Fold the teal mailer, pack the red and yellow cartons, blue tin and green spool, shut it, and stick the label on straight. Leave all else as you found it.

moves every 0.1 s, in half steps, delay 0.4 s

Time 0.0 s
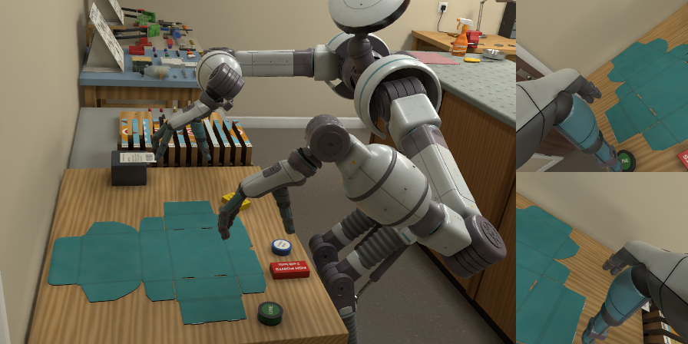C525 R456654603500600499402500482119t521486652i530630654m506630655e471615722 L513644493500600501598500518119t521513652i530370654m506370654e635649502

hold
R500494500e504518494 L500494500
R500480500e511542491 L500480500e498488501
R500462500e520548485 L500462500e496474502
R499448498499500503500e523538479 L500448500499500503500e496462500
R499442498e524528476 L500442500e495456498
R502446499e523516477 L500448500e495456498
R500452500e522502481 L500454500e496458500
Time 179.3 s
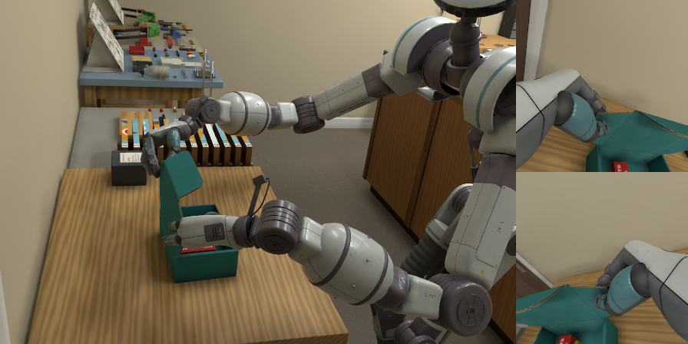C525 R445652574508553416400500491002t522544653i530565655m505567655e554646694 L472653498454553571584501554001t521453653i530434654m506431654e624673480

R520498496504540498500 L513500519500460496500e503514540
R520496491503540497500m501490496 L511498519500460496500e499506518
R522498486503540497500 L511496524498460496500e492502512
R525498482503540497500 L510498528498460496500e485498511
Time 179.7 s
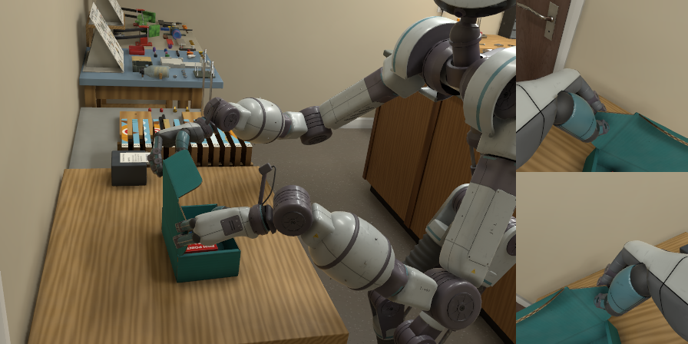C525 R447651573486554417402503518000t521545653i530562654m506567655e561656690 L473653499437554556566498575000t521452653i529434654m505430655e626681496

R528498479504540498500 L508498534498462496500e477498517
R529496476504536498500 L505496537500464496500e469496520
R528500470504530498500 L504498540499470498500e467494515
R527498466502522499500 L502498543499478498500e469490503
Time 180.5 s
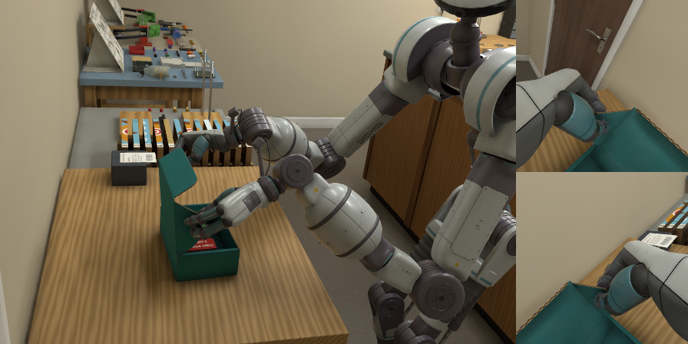C525 R455650570447558438425503566000t522545653i529563655m506563655e571674662 L477652507420557516517497598000t521451652i529433654m505432654e622683505

Lt498487495m500502499
R503502488499496498500
R503502488t499512496i500489496m500497499 L498502510t498490497i500512496m500502499
R507500486499492498500t500504499i500496499m500499500 L497502512502508499500t499497499i500504499m500501500
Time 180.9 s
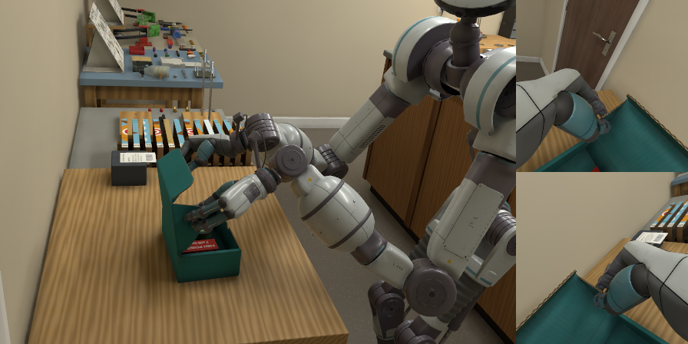C525 R458650565443558442430502571000t524545653i529567656m506563654e572676655 L477652513419558509510498599000t524452653i529429656m506434654e618681505

R509500485499486498500t500499500i500500499m500501500 L498500516502510499500t500501500i500499500m500499500
R509500485499484498500i500499499 L499500518500512500500
R510500487499484498500t499500500i500498499m500499499 L500500515500512500500m500500499
R513500490497484499500t499500499m500499499 L501500517502512499500t500499499i500503499m500500499
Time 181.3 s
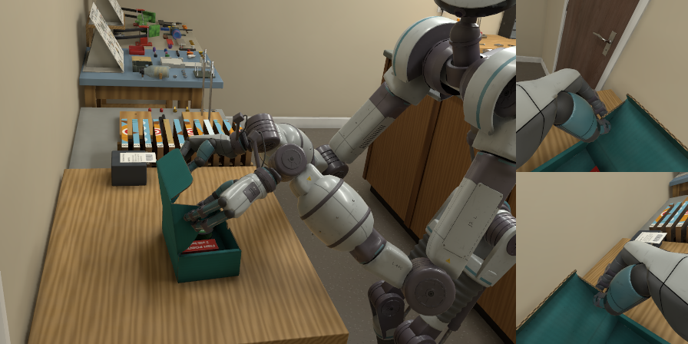C525 R458650565443558442430503572000t524545653i529568656m505563654e572676654 L477652513419558509510498599001t524452653i530428656m506433654e617681505

R515498494497480499500t499499499i500498498m500501498 L503500521502512499500t500501499i500502498m500498499
R513498510497470499500t499496499i500501498m501507499 L505498522501512502500t498505499i500500497m500493499
R510498528497462499500t498493499i500503497m501514499 L510498517501516502500t497510499i500499496m500489500
R501500541497458499500t497490499i501505496m500514500e493460612 L519498505502528499500t496514500i501498497m500488501e535494445
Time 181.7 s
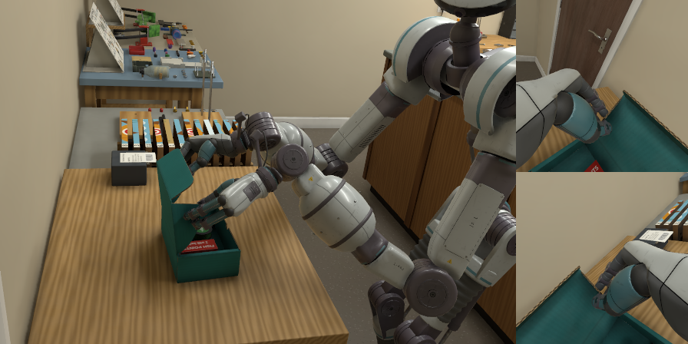C525 R459650563447558439426503567007t524542654i529573657m505566655e572675657 L477652515420558513515498599008t525455653i529423657m506431654e618681504

R492500545497458499500t498489499i501508496m500512500e484448617 L528498485502536499500t498513500i501494497m500489501e551484412
R483500545499460498500t499490500i501511498m500510501e478438608 L529500461503540501500t499510501i501491499m500489501
R478498540502460499500t500492501i501512499m500509501e474432595 L520502447503540501500i500492499
R473496532505462502500t500496501i500506502e464428577 L512498442502540499500t500502500i500494500
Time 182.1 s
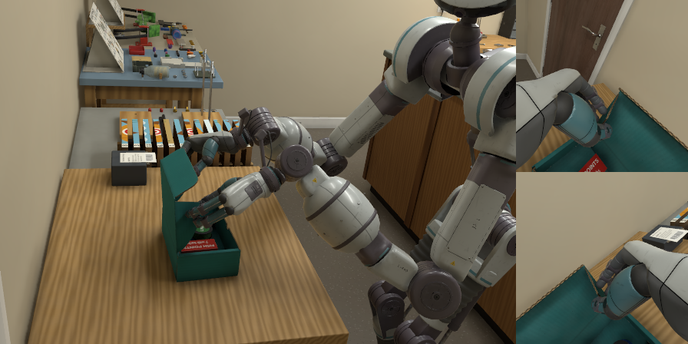C525 R462650565460558429415504552020t523536653i529580656m506573654e572673668 L478652519421557521523497597020t524461653i529417655m506424653e621681502

R468496523509462505500t501500500i500500502m500503500 L506498445499540498500i500500501
R467498515513464505500t500502500 L497498453495538498500i500502502
R468494512513464505500t500502500i500497501 L488494462490538498500i500503502
R470496511513464505500 L483494466488536497500
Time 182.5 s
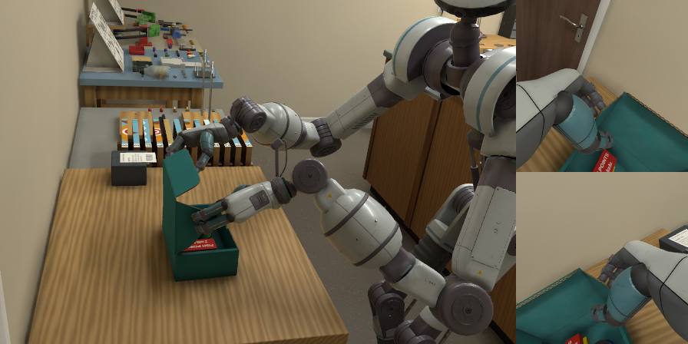C525 R461650573482558420403505526046t521524653i530592652m506588655e568661690 L484651514429557541548496588046t521475653i530407653m506410655e631676482

R471496513513464505500t500501500 L482496469485536496500
R472496510514464507500 L483496471485536496500
R472496506514462507500 L483496472485536496500
R472498501513462505500 L483496472487536495500
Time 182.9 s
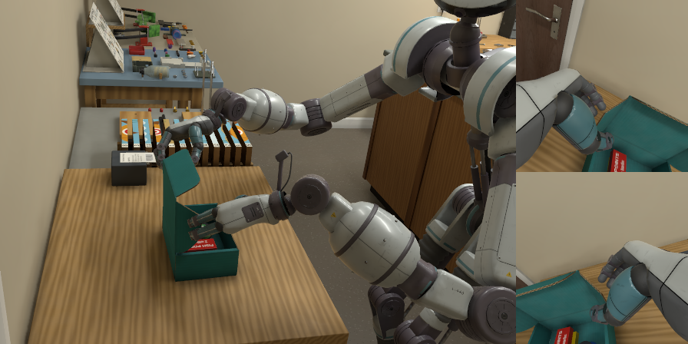C525 R455649577500564423400500500047t521524653i530592654m506591655e559647699 L484651505443560556570498572047t521475653i530407655m506409655e636664462

R472498497513464505500 L480496474488536497500
R470498491513464505500 L477496477486536498500
R471500489514464507500 L476498480485536496500
R471500484514464507500 L471498484485536496500
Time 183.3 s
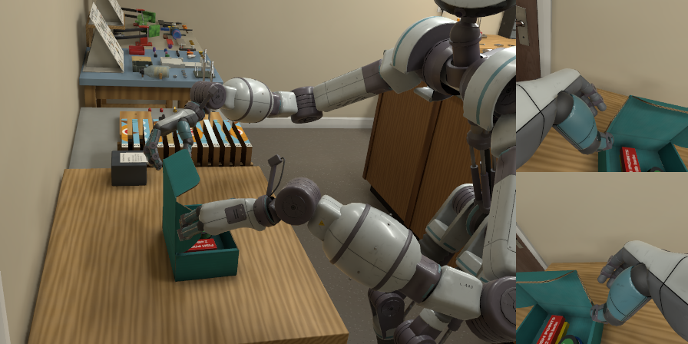C525 R451649579514570430403497478046t521524653i530591655m506591655e550637698 L481651501458567562584502554046t521475653i530408655m506409655e632650448

R473502483513468505500 L468500488485536496500
R480500489508480503500 L466500493486536498500
L469502494488532497500
L479500498492520497500
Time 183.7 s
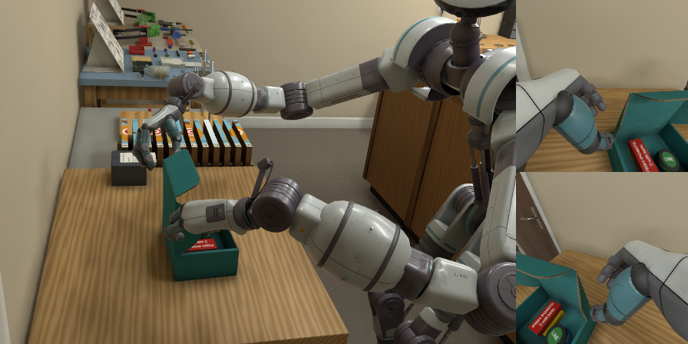C525 R445649578529578445414497449046t521524653i530591655m506591655e540632689 L478650496479575563596504527046t521475653i530408655m506409655e624639443

R503498503501500502500 L494498501
R503498501
hold
hold
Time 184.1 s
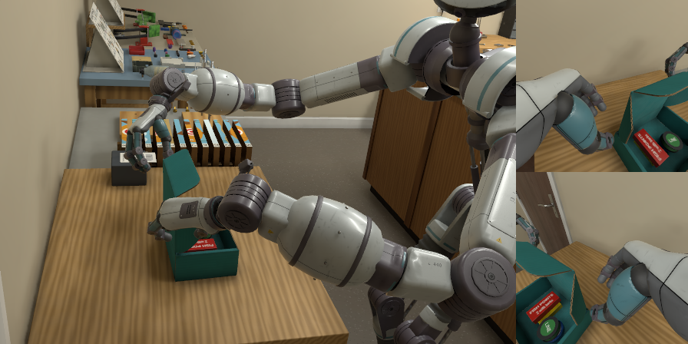C525 R441649576535582455423498436046t521524653i530591655m506591655e534628680 L472651494497581559600503502046t521475653i530408655m506409655e610634445

hold
R498502501 L498502501
hold
L500502500
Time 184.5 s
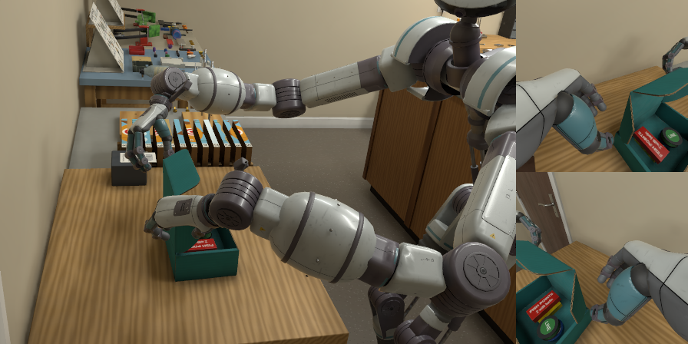C525 R441649576535582455423498436046t521524653i530591655m506591655e534628680 L471651494499582557600502498046t521475653i530408655m506409655e608633446

hold
hold
hold
R514500487499502503500 L496500521499502503500
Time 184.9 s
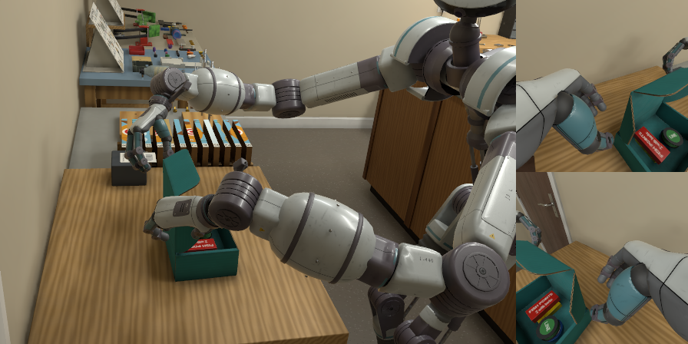C525 R441649576535582455423498436046t521524653i530591655m506591655e534628680 L471651494499582557600502498046t521475653i530408655m506409655e608633446

R529500476499504503500 L493500543497504503500
R539500470498504505500 L491502554497504503500
R537498470498504505500 L492500552498502505500
R536500469498502505500 L501502552498502505500
R539504470497500503500 L509504551498502505500
R541506473496500506500 L517508549499500507500
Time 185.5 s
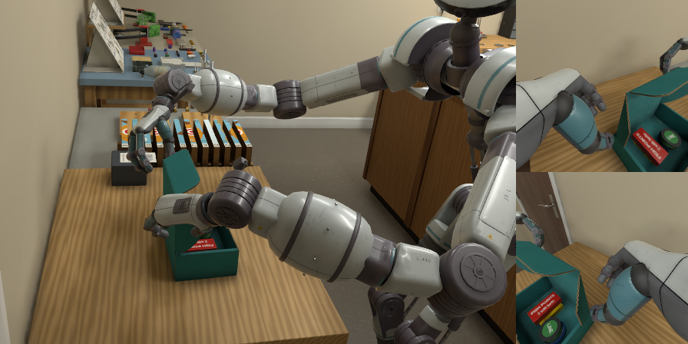C525 R444649574533583455422497437046t521524653i530591655m506591655e535630681 L470651498499582557600503497046t521475653i530408655m506409655e607634447

R540510478497500508500e518514521 L519510544498500510500
R527506486e511506515 L514506527499500507500
R511502495499500503500t501500500 L505502511t501500501
Rt502500500
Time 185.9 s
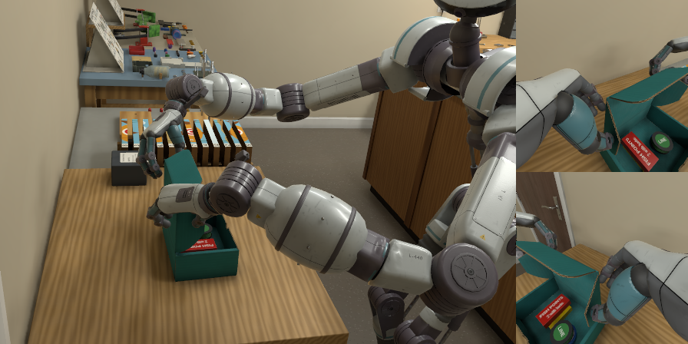C525 R451649567529583453421493439046t521524653i530591655m506591655e538633684 L470652509497583555600507495046t521475653i530408655m506409655e606637450

hold
Rt502501500
R512506501498500505500 L512506503498500505500t502499500
R527516508496500511500 L530516509497500512500
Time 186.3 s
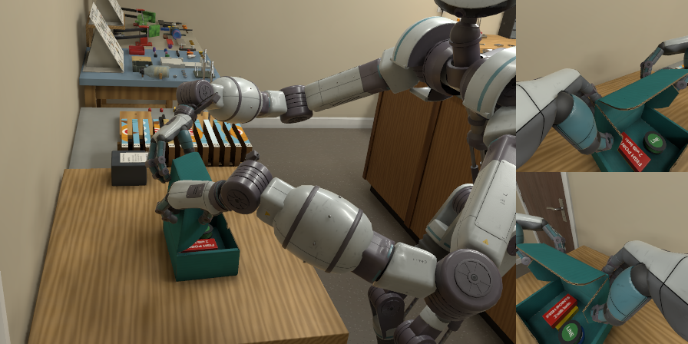C525 R457650565526584452422489439046t520524653i530591655m506591655e540635687 L473653515493584554599511495047t520476653i530408655m506409655e609639450

R541526513494500516500 L543526514495500518500
R546528515494500520500 L544528516494500520500e560520487
R542534512494500520500 L541532515494500520500
R536538512492500521500 L536538512494500520500
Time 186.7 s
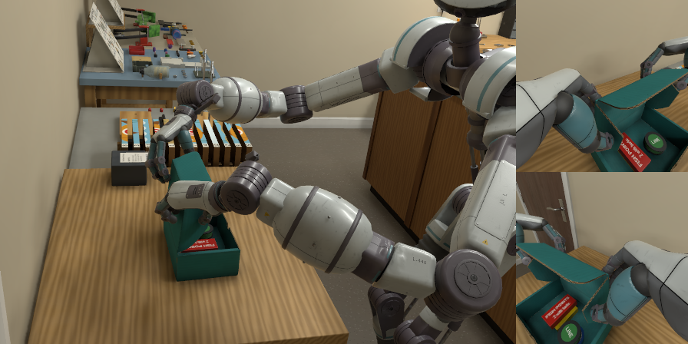C525 R457651565525584451422488439046t521525653i530591655m506591655e541635687 L473653515492584554599512495047t521476654i530408655m506409655e610640450

R531542510492500521500 L532542508494500522500t501500499i499502499
R526544510493500523500 L527544508494500522500
R520534506495500518500i499498499 L520536506495500518500t501499499i499503499
L511520504i500504500
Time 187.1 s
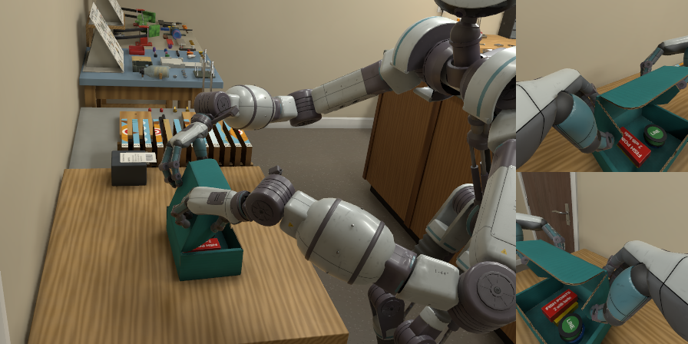C525 R465656567513584448424475440047t522525653i530592655m506591655e551640696 L481659517481584550597526494047t522475654i530407655m506409655e622644447

Lt500497500i500502500m500502499
Ri500498500 Lt500494500i500503500m500503499
Rt501502500
L510486489496496491500t501497500i500501500m500501500
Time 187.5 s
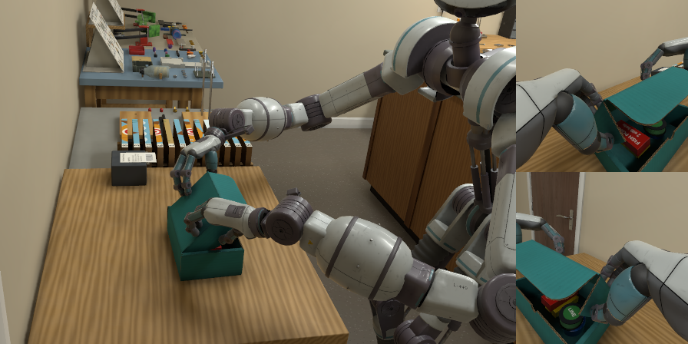C525 R471664569501583444429461441047t522524653i530592655m506591655e560646702 L486666518468583546592540493048t522476653i529407654m506408655e633649448

L526456471489488481500t501506500i500496500m500495500
R500500500 L531422471484482474500t500513500i500490500m500489500
L528404490481480471500t500514500i500489500m500488500
L520406515480480469500
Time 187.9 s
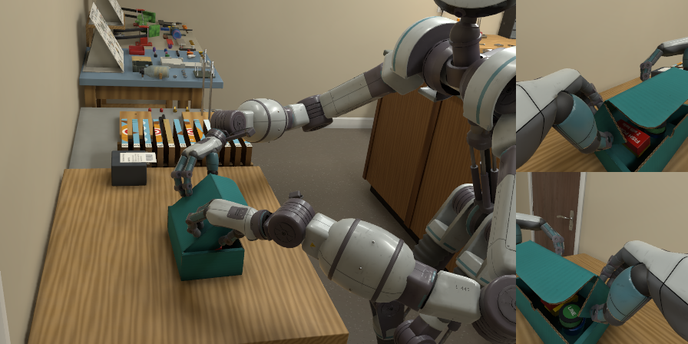C525 R471665569500583444429460441046t522524653i529591654m506591655e561646702 L487667518467582546591541493045t521473653i529408654m506409654e633650448

L511422535480480469500
L497448558481480471500
Rt500501499 L483472584481480471500e363482561
Ri501498500 L474490603480480469500e350484581
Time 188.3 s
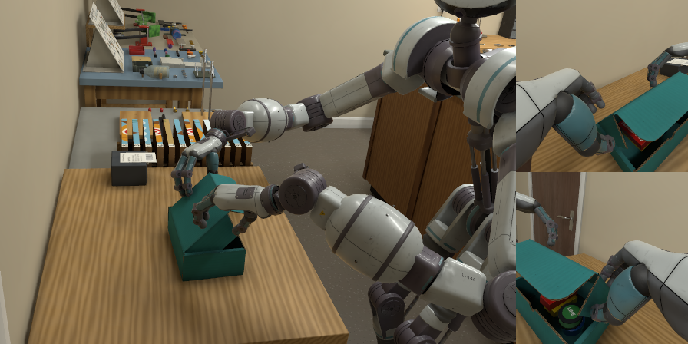C525 R471665569500583444429460441046t522525653i530591654m506591655e560646702 L493654514476591535597525500064t521483653i530399655m506399654e630644444

L470496611480480469500e350480597
L470498611481480471500
Rt500501500i500498500 L470498610481480471500
L478498584484486479500
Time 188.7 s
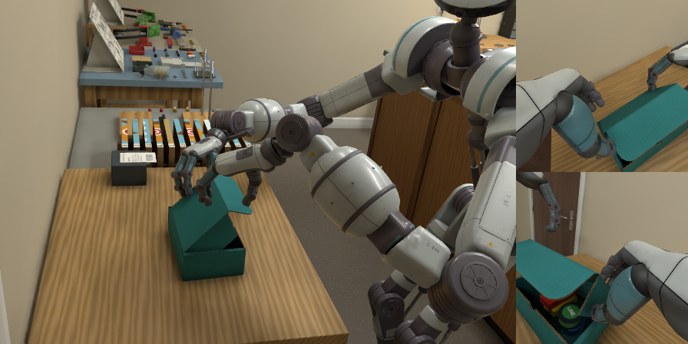C525 R471665569500583444429460441046t522525653i530591654m506591655e560646702 L494642524491597521599506513071t521487653i530397655m506396654e608640451

Rt501500501i499498500 L490498542
hold
L502498495500500500500
hold
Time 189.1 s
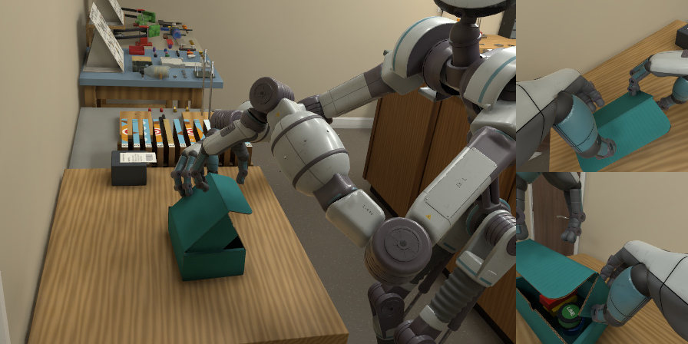C525 R470665569500583444429460441046t521525653i531592655m506591655e560646702 L489642546510599508595488528071t521487653i530397655m506396654e579636472

Ri500498500
Rt501501500
R502502504502496499500t501498500i500501500m500502500 L497512499501500497500
R506502513512484497500t501494500i500504500m500506500 L496534491503502492500
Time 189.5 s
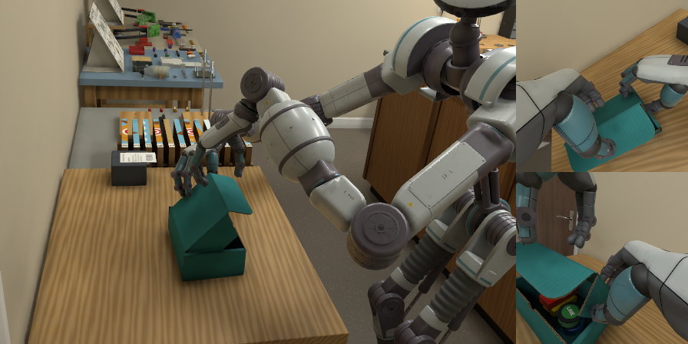C525 R471665569500583444429460441046t521525653i530591655m506591655e561646702 L488642551514599505594485531071t521487653i530397655m506396654e573634478

R507504521518476496500t501489500i500509500m500509500 L497550488504502489500
R506502524519476498500t500488500i499511499m500510500 L507546495
R504502518514482498500t499489500i499513499m500511500 L515534504501500502500e519514489
R502500510508490499500t499490500i499513499m500511500 L521522508496502511500e523514483
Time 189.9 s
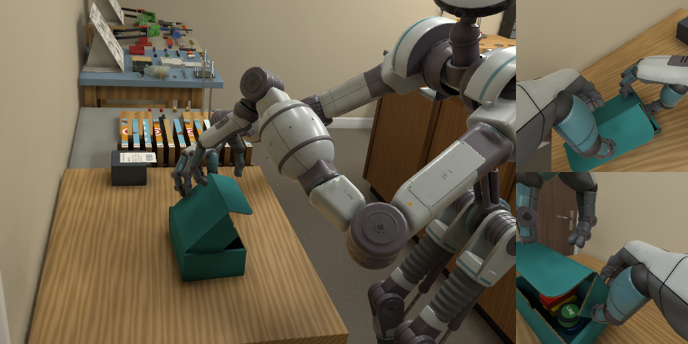C525 R471665570501583444429461441047t521525653i530592655m506591655e560646702 L487642552514599505594485531071t521487653i530397655m506396654e573634478

Rt500491500i500512499m500510500 L519518505495500513500e524514485
Ri500504500m500506500 L512514503498500510500
R489500494503500497500i501498501
R459504481511502491500i501495501
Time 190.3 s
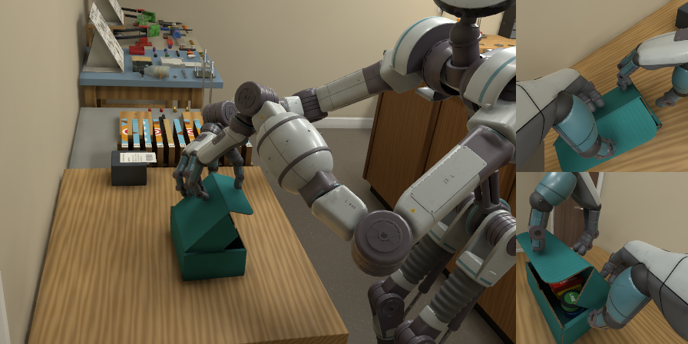C525 R472665574510589455440470426074t522511653i529608654m506604655e555640703 L489651550519598506593480530071t521487653i530397655m506396654e577638477

R435512467517504488500
R431528458519504487500 Lm500502500
R451546463517502488500
R479550477510502493500 Lm500502501
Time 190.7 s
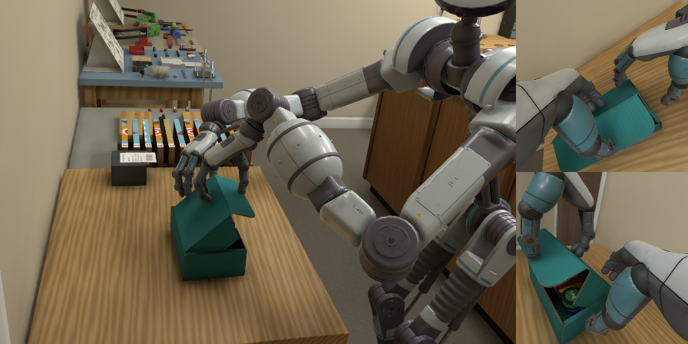C525 R472666574512590457440472425092t522503654i529616654m506613655e554639702 L491653551512599504595488530072t521487653i530396655m506395654e580640475

R501546493
R514538502
R515524504
R510510502e504500509
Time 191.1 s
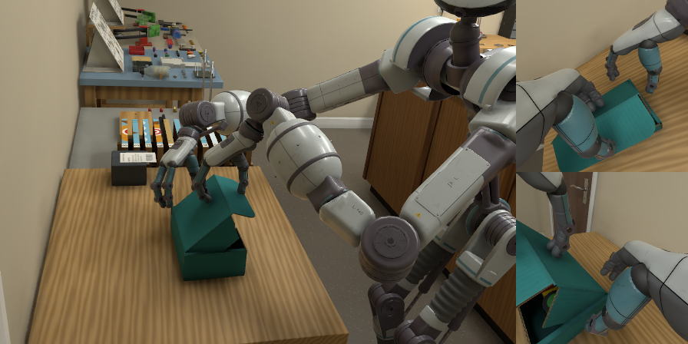C525 R460671567520592467437486424091t522502653i530613655m506613655e543638687 L490654551512599504595487530071t521488653i530396655m506396654e580639475

Re499496507
hold
Lm500502499
hold
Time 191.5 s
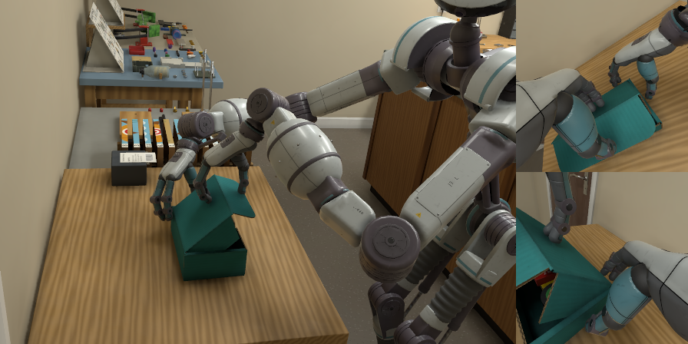C525 R461679567520593469436488424090t522502653i530613655m506613655e544640686 L491654551512599504595488530071t521488653i530396655m506396655e580640475

hold
Lm500501500
hold
hold
R503502501 L505508502496500515500t500496500i500503500
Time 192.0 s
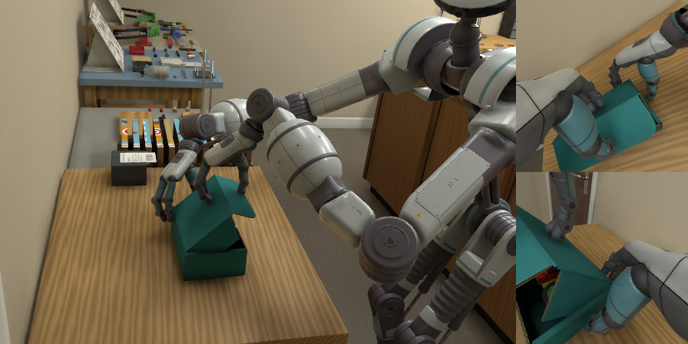C525 R462680567520593469436488424090t522502653i530613655m506613655e544640687 L491654551512599504595487530071t521488653i530396655m506397654e580640475

R504504500 L511514504490500531500t500493500i500506500m500501500
R506506499500502500500 L513518505488500538500t500490500i500509500m500499500
R504506500 L508518503488500538500t500499500i500501500m500501500
R503506501 L505520502488500538500t501497500i500502500m500502500e539518479
Ri500499500 L503520503489500540500e537516479
L501518502487500541500t500495500i500504500m500503500
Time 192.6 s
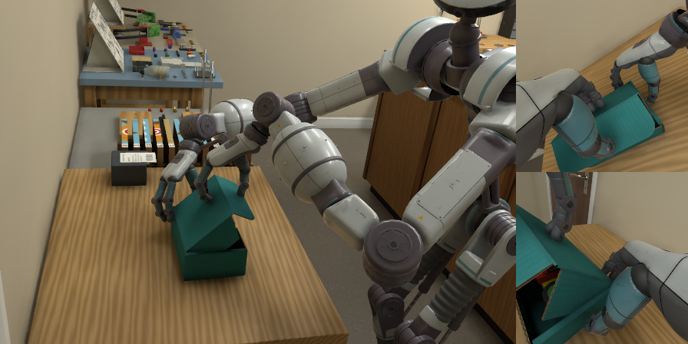C525 R462680567520593469436488424091t522502653i530613655m506613655e544640687 L491655551502600501595498530067t521485653i530399655m506397654e583641474

Ri500498500 L501518502488500538500m500503500
L501512502490500533500t500496500i500504500m500503500
L500510500493500525500t501496500i500504500m500504500
Ri500497501
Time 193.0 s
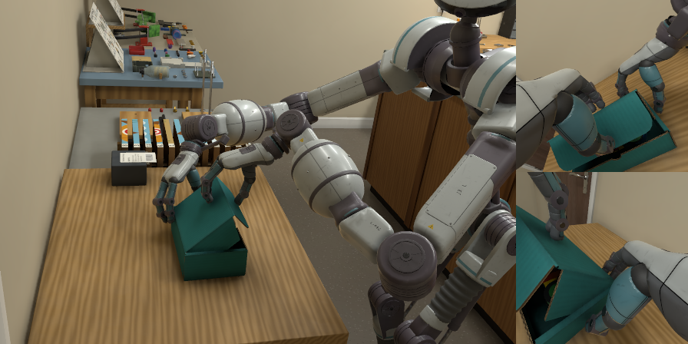C525 R463681567519593468436488425091t522502653i530614654m506613655e545640687 L491658551475596492592526529061t521481653i530401655m506398654e590645469

L497504499498502505500t501496500i500504500m500503500
L498502501t500496500m500503500
Ri500497500 L498502501t500495500
Li500504499m500502499
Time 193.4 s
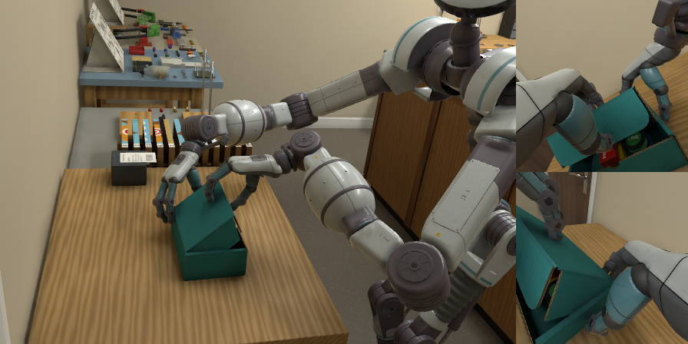C525 R463681567520593468436488425091t522502653i530614654m506613655e545641687 L490660551454588485583548527053t521477653i529405655m506402654e596649468

R500500500t500502500i500501500m500497500 L503508501498500505500t501495499i500505499m500502499
Rt500506500m500493500 L511520504495498513500m500502500e516510497
Rt500509500m500490500 L518530505495500518500
Rt500511500i500501500m500489500 L518532505495500518500
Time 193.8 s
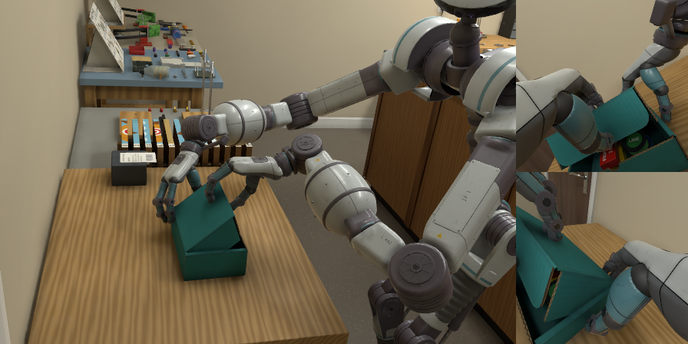C525 R463681567519593468436488425091t522502653i530614655m506613655e545640687 L490660551452586485583550526049t521475653i529406655m506406655e597650468

Rt500510500m500489500 L518530505499500507500m500502500
Rt500503500m500489500 L513522505503500492500t500497500
R497492503501502502500t500498500m500498500 L508512503506500478500
R493482510500504504500t501504500i500496500m500500499 L507508501509500470500e481488502
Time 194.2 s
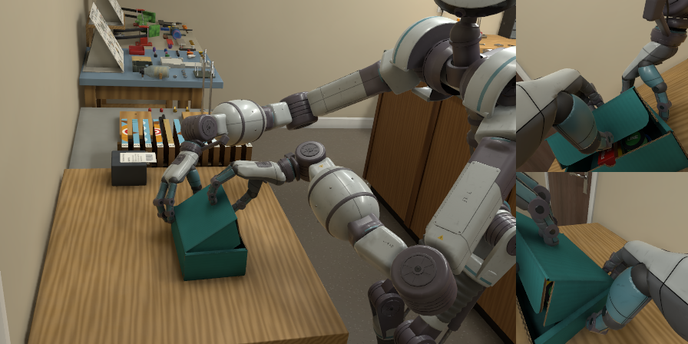C525 R463681567520593468436488424083t522508653i530615655m506607655e545640687 L492663552446582483578557525047t521474653i529407654m506406654e600651467

R485462526500508511500t501511500i500492501m500499499 L505506502511500467500t499497500i500505500m500503500e477484502
R476442545500512520500t501517499i500488501m500495499 L504504500511500465500t500503501i500501501
R473440567501516526500t501515498i500489500m500493499 L503504501511500465500
R481464565502514523500t499496500i500503499m500499500 L503504503509500470500i501499500
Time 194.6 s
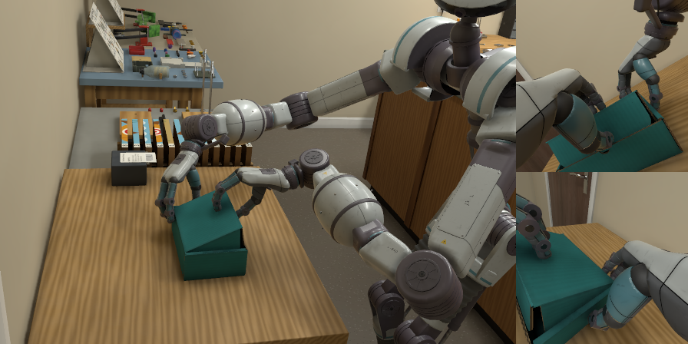C525 R463680567519593469435488425073t521513653i530616655m505597655e545640687 L495668552448584484580554525045t522473653i529408654m506407655e602653468

R491488539t499494501i500503499m500498501 L501502502m500504499
R498500510499502503500t499498501i500500499m500497501
Ri500493500m500496500
Rt500505500i500490500m500495500
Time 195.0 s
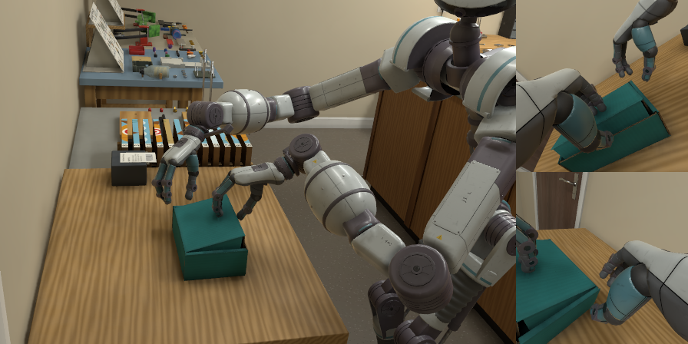C525 R458670576505595468432480430049t522528653i530604656m506593654e548636696 L496669553470595491591531529045t521473653i529410655m506407655e597651469

Rt500504500i500489500m500496500 Li499500500m500503500
Rt500504500i500489500 L500500500
R499500503t500503500i500489500
R495496518501504506500t500504499i500499500m500498500 L500502500502500495500
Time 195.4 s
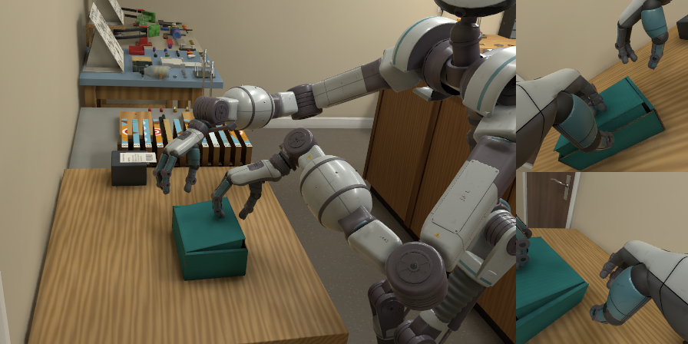C525 R456668581498595468430476432051t521525654i530604654m506590655e550636701 L497670553477597493593524529045t522474654i530409655m506409654e596650470

R492494541501508513500t501511498i500496499m500496499 L500504500505500487500
R488494571502512519500t499500500i500497500m501500500 L501506502505500482500m499501500
R483494595500514524500t500501500i500496500m500500499 L501510502506500480500
R479494606499516527500t499495501m500502501 L501514502505500482500
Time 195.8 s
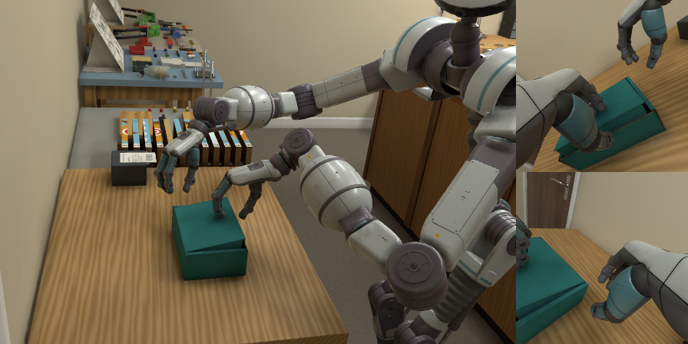C525 R456668581498595468430476432038t522529654i530590655m506586654e550636701 L497669553477597492592524529044t522474654i529409655m506410655e596650470

R479494606499518527500 L501516502503500488500
R480496603501518528500 L502516499
R480496603501518528500 L502514499501500497500m501501499
R480496603501518528500 Lm501500499
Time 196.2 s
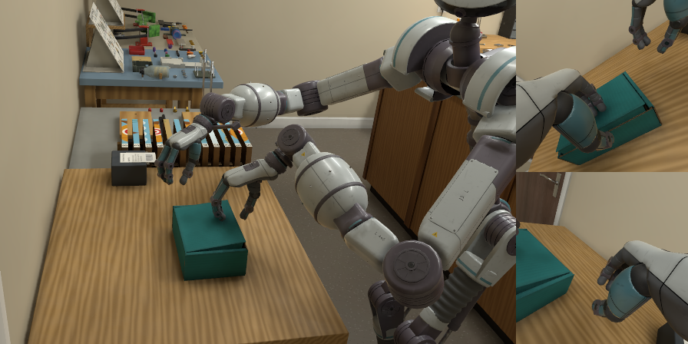C525 R453667594484594469429467438031t522534653i530586654m506584654e557634710 L497671553488599496595513530044t522474654i529409655m505410655e594650471

R478496604501518528500
R476498605501518528500 Lm500499501
R476500600501518528500 Li501501500m500499501
R479512586501520528500
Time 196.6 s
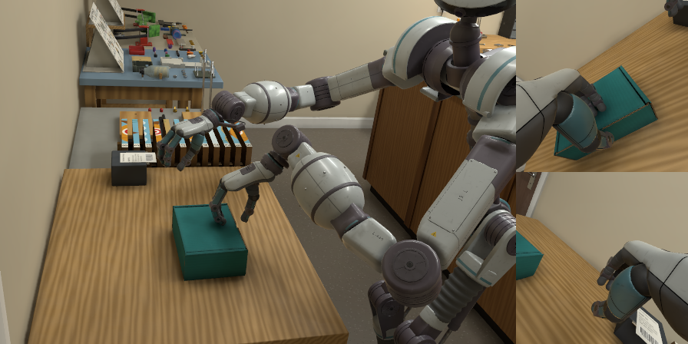C525 R448665614465589472429455445034t521531653i530585654m506585655e570633723 L498673554493600498595507530044t522474654i529409655m505410655e594651472

R480526568501520528500
R482550539501520528500e561620421
R484564514501518528500e553624398
R490550498501512517500e536590418
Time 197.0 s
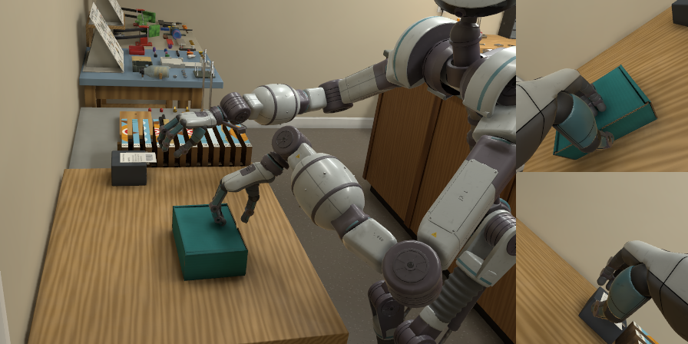C525 R443664635445580478433441454034t521531653i530585654m506585655e583637728 L498674554493600498595507530045t522474654i529409655m506410654e594651472

R496522495e515542459
Re503512488 Li499500500
R502504499500502500500
R500502500
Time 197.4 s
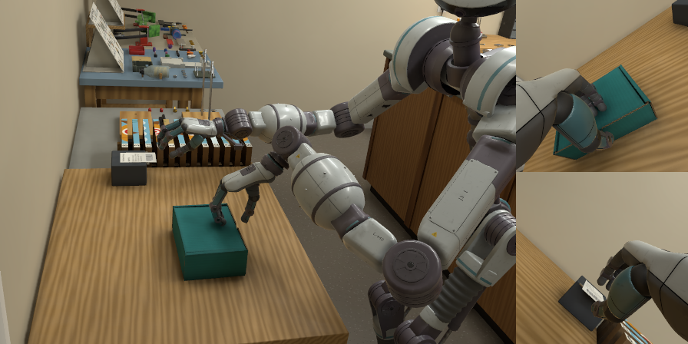C525 R438671648426566487442428462034t521531653i530585654m506585655e595658715 L498674554493600498595507530045t522474654i530409655m506409655e594651472

hold
hold
hold
R500502500
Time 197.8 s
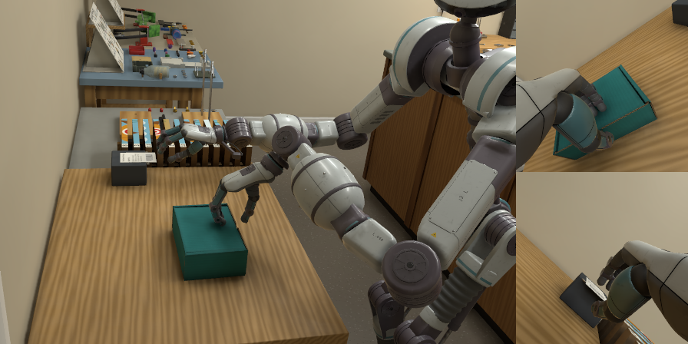C525 R438674648424564489443426464034t521531653i530585654m506585655e597663710 L498674554493600498595507530045t522474654i530410655m506409655e594651472

L502500499
R499502498
hold
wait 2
R483506497t500504500i500497500m500495499 L499474498500502500500t500503500i500497500m500497500e490486493
